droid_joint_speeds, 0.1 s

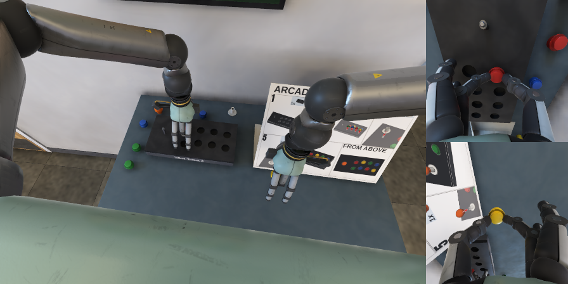R joints 98 36 -115 131 -70 -8 2, 370 -150 905, 0 1 -100, -100 1 0, 19, tips 0 -19 145, 23 78 145, 0 17 146, -23 78 145. L joints 95 30 -117 98 -65 1 -23, 519 162 865, 0 0 -100, 100 -1 0, 18, tips 0 18 145, 23 -78 145, 0 -18 146, -23 -78 145. Torso joints 769. Base. Head 8 60. Camera 122 9 1478, 49 7 -87, 14 -99 0

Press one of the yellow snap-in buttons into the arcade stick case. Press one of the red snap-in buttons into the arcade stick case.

[0.00, 0.00, 0.00, 0.00, 0.00, 0.00, 0.00, 0.97, 0.000, 0.000, 0.000, 0.000, 0.000, 0.000, 0.000, 0.000, 0.000, 0.000, 0.000, 0.000, -0.02, -0.01, -0.01, -0.02, 0.02, -0.01, -0.01, 0.97, 0.000, 0.000, 0.000, 0.000, 0.000, 0.000, 0.000, 0.000, 0.000, 0.000, 0.000, 0.000, 0.000, 0.000, 0.000, 0.00, 0.00, 0.00]
